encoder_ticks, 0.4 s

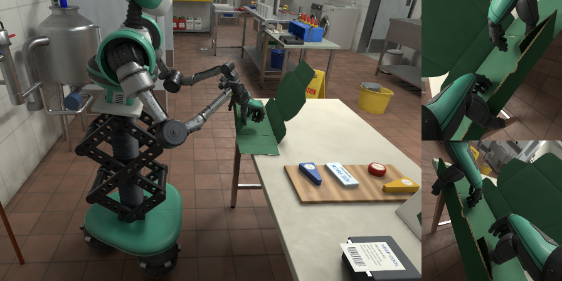R joints 37 26 -35 106 33 -70 8, 544 -59 824, 9 5 -99, 83 54 10, 39, tips 16 20 125, 21 74 125, 4 74 126, -12 75 122, -28 77 109. L joints 34 19 -27 104 26 -86 6, 525 97 802, -11 5 -99, -89 44 12, 82, tips 15 2 124, 21 -97 124, 4 -94 124, -12 -88 122, -28 -90 109. Torso joints 215. Base. Camera 249 -1263 1402, 9 87 -49, 100 -8 3
2471,2340,1650,3253,2420,1254,2143,39,16,20,125,21,74,125,4,74,126,-12,75,122,-28,77,109,2431,2259,1742,3228,2348,1069,2116,82,15,2,124,21,-97,124,4,-94,124,-12,-88,122,-28,-90,109,215,0,0,2048

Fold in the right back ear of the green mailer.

2384,2442,1758,3290,2436,1334,2170,41,16,19,125,21,74,125,4,74,126,-12,75,122,-28,77,110,2438,2255,1735,3203,2350,1056,2113,80,15,1,124,21,-94,125,4,-93,126,-12,-88,122,-28,-90,109,215,0,0,2048
